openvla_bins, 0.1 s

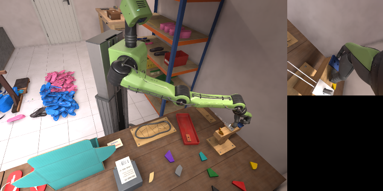R 583 185 850, 8 92 39, 90 -24 38, 27, tips 16 18 107, 16 76 107, 6 44 74, -10 40 66. Base. Camera 831, 4 -75 -66

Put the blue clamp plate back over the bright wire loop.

128 128 128 128 128 128 52 128 128 128 128 128 128 128 128 128 128 128 128 128 128 128
